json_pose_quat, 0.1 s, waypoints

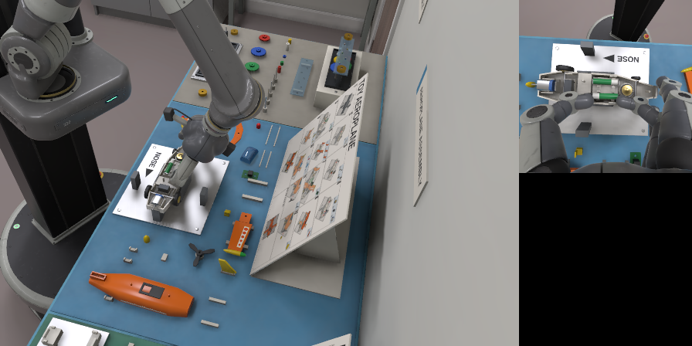R 422 88 64, -42 -22 -88, -46 89 0, 35, tips 0 -31 157, 30 94 177, 0 28 160, -30 95 176. Base. Camera 1006 -385 887, -40 53 -75, 75 66 7
{"arm": {"position": [0.422, 0.088, 0.064], "rotation": [0.234, 0.230, -0.943, 0.058], "gripper": 0.035, "thumb": [0.000, -0.031, 0.157], "index": [0.030, 0.094, 0.177], "middle": [0.000, 0.028, 0.160], "ring": [-0.030, 0.095, 0.176]}, "base": [0.000, 0.000, 0.000]}

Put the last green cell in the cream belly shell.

{"arm": {"position": [0.421, 0.088, 0.064], "rotation": [0.235, 0.230, -0.943, 0.057], "gripper": 0.037, "thumb": [0.000, -0.032, 0.157], "middle": [0.000, 0.029, 0.160], "ring": [-0.030, 0.095, 0.177]}}
